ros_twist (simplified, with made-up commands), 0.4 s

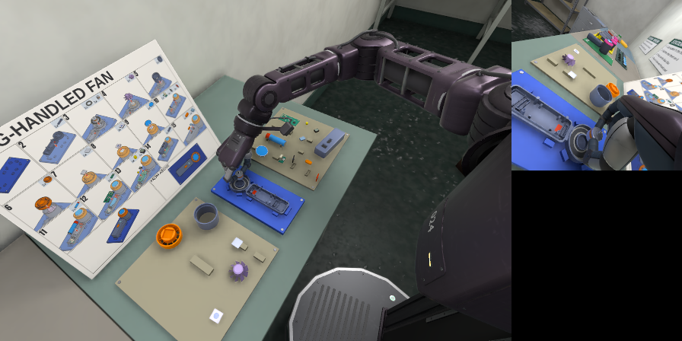R 485 -87 43, 1 1 -100, 29 96 1, 7, tips 14 25 91, 15 51 92, 5 38 52, -9 35 47, -18 35 43. Base. Camera 278 238 561, 27 -55 -79, -91 -42 -2

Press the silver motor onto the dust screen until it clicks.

twist: {linear: {x: 0.003, y: -0.001, z: -0.051}, angular: {x: 0.01, y: -0.07, z: 0.00}}
gripper: {position: 0.000}
thumb: {thumb_x: 0.000, thumb_y: 0.000, thumb_z: 0.000}
index: {index_x: 0.000, index_y: 0.000, index_z: 0.000}
middle: {middle_x: 0.000, middle_y: 0.000, middle_z: 0.000}
ring: {ring_x: 0.000, ring_y: 0.000, ring_z: 0.000}
little: {little_x: 0.000, little_y: 0.000, little_z: 0.000}
cmd_vel: {linear: {x: 0.000, y: 0.000}, angular: {z: 0.000}}
